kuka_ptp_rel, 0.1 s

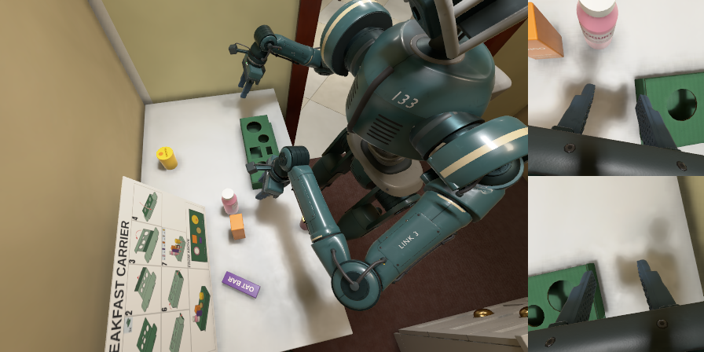R joints -25 36 39 135 -133 98 12, 309 -435 144, 41 -7 -91, -18 -98 0, 50. L joints 63 20 -87 115 -136 83 66, 385 -30 102, 34 -21 -92, -47 -88 3, 50. Torso joints 437. Base. Camera 511 305 791, -19 -47 -86, -93 36 1

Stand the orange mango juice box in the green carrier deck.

R: PTP_REL {A1 -0.70, A2 0.94, A3 1.05, A4 0.13, A5 1.17, A6 -0.36, A7 0.57}
R: GRIP(51.0)
L: PTP_REL {A1 0.93, A2 1.93, A3 0.47, A4 -0.18, A5 2.48, A6 -2.73, A7 -5.28}
L: GRIP(61.3)
